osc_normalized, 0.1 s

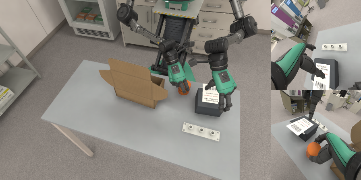R 499 208 55, -16 30 -94, 88 48 0, 49, tips 16 13 124, 24 78 126, 7 77 125, -10 43 56, -22 41 51. L 582 350 127, -1 0 -100, -73 -69 0, 96, tips 15 12 123, 23 -106 124, 6 -106 125, -10 -40 66, -22 -39 60. Base. Camera 1054 270 747, -50 -32 -80, -43 90 -9

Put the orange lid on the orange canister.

[-0.005, -0.003, -0.001, -0.001, 0.006, -0.164, 0.27, 0.000, 0.000, 0.000, 0.000, 0.000, 0.000, 0.000, 0.000, 0.000, 0.000, 0.000, 0.000, 0.000, 0.000, 0.000, 0.000, 0.000, 0.000, 0.000, 0.000, 0.000, -1.00, 0.000, 0.000, 0.000, 0.000, 0.000, 0.000, 0.000, 0.000, 0.000, 0.000, 0.000, 0.000, 0.000, 0.000, 0.000, 0.000, 0.000, 0.000]
